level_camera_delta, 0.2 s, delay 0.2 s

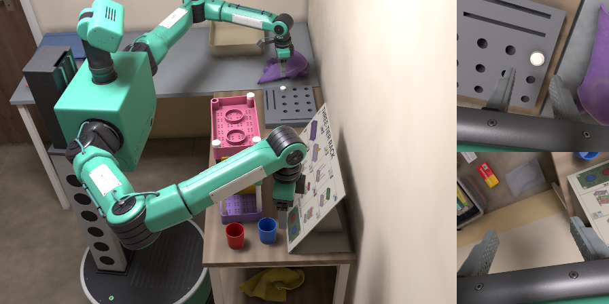R 76 930 798, -1 100 0, 21 1 98, 88. L 145 1137 1731, 0 100 -1, -6 1 100, 42. Base. Camera 1269, -5 67 74, 100 7 0

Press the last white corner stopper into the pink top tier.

R500500500 L504553511500500500500 B500500500
